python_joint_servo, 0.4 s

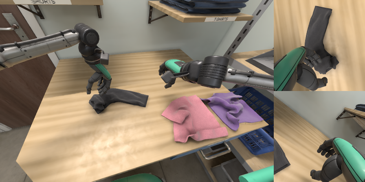R joints 106 82 -98 141 37 -62 71, 489 -222 933, 31 1 -95, 95 3 31, 52, tips 15 13 124, 21 80 125, 4 80 125, -13 80 122, -28 83 110. L joints 100 27 -86 87 88 -93 -1, 500 79 894, -29 53 -80, -38 70 60, 43, tips 15 -18 124, 21 -76 126, 4 -76 125, -13 -76 121, -28 -79 109. Torso joints 187. Base. Head -12 36. Camera 170 -18 1232, 66 -17 -73, -20 -98 4
right.servo_j([1.858, 1.439, -1.713, 2.461, 0.648, -1.077, 1.245])
right.gripper.move(0.052)
right.move_thumb(0.015, 0.013, 0.124)
right.move_index(0.021, 0.080, 0.125)
right.move_middle(0.004, 0.080, 0.125)
right.move_ring(-0.013, 0.080, 0.122)
right.move_little(-0.028, 0.083, 0.110)
left.servo_j([1.744, 0.463, -1.505, 1.516, 1.543, -1.628, -0.023])
left.gripper.move(0.043)
left.move_thumb(0.015, -0.018, 0.124)
left.move_index(0.021, -0.076, 0.126)
left.move_middle(0.004, -0.076, 0.125)
left.move_ring(-0.013, -0.076, 0.121)
left.move_little(-0.028, -0.079, 0.109)
torso.move(0.187)
base.move(0.000, 0.000, 0.000)
head.move(-0.211, 0.630)

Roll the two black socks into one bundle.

right.servo_j([1.859, 1.438, -1.712, 2.462, 0.649, -1.079, 1.245])
right.move_middle(0.004, 0.079, 0.125)
right.move_little(-0.028, 0.082, 0.110)
left.servo_j([1.663, 0.733, -1.411, 1.793, 1.523, -1.363, -0.024])
left.gripper.move(0.047)
left.move_thumb(0.015, -0.015, 0.124)
left.move_index(0.021, -0.078, 0.125)
left.move_middle(0.004, -0.077, 0.125)
left.move_ring(-0.013, -0.078, 0.121)
left.move_little(-0.028, -0.080, 0.109)
